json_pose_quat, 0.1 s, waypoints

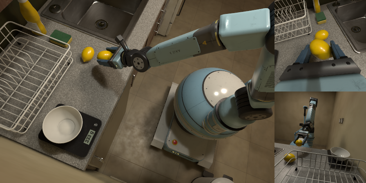R 226 -712 1013, -10 -83 -56, -99 12 0, 66. Camera 660 -472 1734, -42 -5 -91, -36 93 11
{"arm": {"position": [0.226, -0.712, 1.013], "rotation": [0.353, 0.587, -0.659, 0.313], "gripper": 0.066}}

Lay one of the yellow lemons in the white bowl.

{"arm": {"position": [0.318, -0.722, 1.025], "rotation": [0.312, 0.650, -0.617, 0.316], "gripper": 0.064}}
